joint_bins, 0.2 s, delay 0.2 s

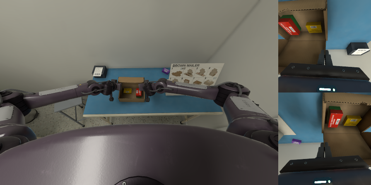R joints 54 35 -91 100 -25 -58 109, 534 -56 167, 65 6 -76, -10 99 -1, 2. L joints 56 52 -94 104 -17 -43 97, 544 161 167, 65 -11 -75, 18 98 1, 2. Torso joints 905. Base. Camera 122 0 797, 48 -1 -88, -2 -100 0

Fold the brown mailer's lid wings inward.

141 130 83 131 201 139 109 9 118 133 114 128 184 146 103 9 128 128 128 128
